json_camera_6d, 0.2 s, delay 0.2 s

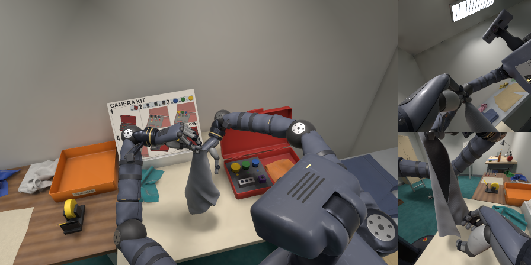R 42 157 999, 22 97 2, -96 22 -17, 34, tips 15 23 124, 21 71 125, 4 71 125, -13 72 121, -27 74 110. L -8 55 821, 84 49 23, -51 59 63, 0, tips 15 -59 119, 22 -45 124, 6 -52 127, -13 -47 122, -28 -49 109. Base. Camera 977, -7 -76 -64
{"right": {"position": [0.042, 0.157, 0.999], "rotation": [0.166, -0.022, -0.986, -0.961, 0.223, -0.166], "gripper": 0.034, "thumb": [0.015, 0.023, 0.124], "index": [0.021, 0.071, 0.125], "middle": [0.004, 0.071, 0.125], "ring": [-0.013, 0.072, 0.121], "little": [-0.027, 0.074, 0.110]}, "left": {"position": [-0.008, 0.055, 0.821], "rotation": [-0.172, 0.644, -0.745, -0.509, 0.589, 0.627], "gripper": 0.000, "thumb": [0.015, -0.059, 0.119], "index": [0.022, -0.045, 0.124], "middle": [0.006, -0.052, 0.127], "ring": [-0.013, -0.047, 0.122], "little": [-0.028, -0.049, 0.109]}, "base": [0.000, 0.000, 0.000]}

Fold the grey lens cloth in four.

{"right": {"position": [0.051, 0.178, 0.988], "rotation": [0.166, -0.023, -0.986, -0.961, 0.222, -0.167], "gripper": 0.032, "thumb": [0.015, 0.023, 0.124], "index": [0.021, 0.071, 0.125], "middle": [0.004, 0.070, 0.125], "ring": [-0.013, 0.071, 0.121], "little": [-0.027, 0.073, 0.110]}, "left": {"position": [-0.008, 0.055, 0.821], "rotation": [-0.172, 0.644, -0.745, -0.510, 0.589, 0.627], "gripper": 0.000, "thumb": [0.019, -0.077, 0.108], "index": [0.018, -0.030, 0.115], "middle": [0.005, -0.039, 0.120], "ring": [-0.013, -0.048, 0.122], "little": [-0.028, -0.049, 0.109]}, "base": [0.000, 0.000, 0.000]}
